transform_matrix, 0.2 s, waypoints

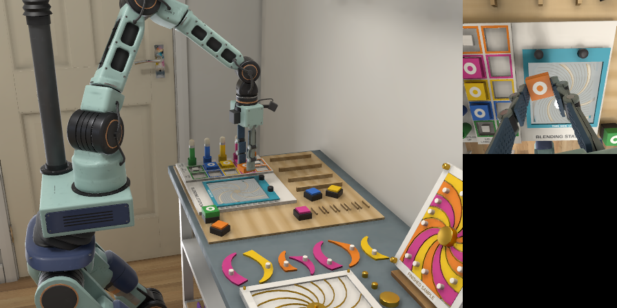R 466 141 95, 0 -1 -100, 24 -97 1, 40. Base. Camera -2 -1375 747, 25 90 -37, 96 -27 0
matrix: 0.970 0.241 -0.003 0.466 0.241 -0.970 -0.006 0.141 -0.005 0.005 -1.000 0.095; gripper: 0.040
base: 0.000 0.000 0.000

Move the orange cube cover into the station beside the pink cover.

matrix: 0.990 0.140 -0.002 0.526 0.140 -0.990 0.002 0.244 -0.002 -0.002 -1.000 0.092; gripper: 0.037
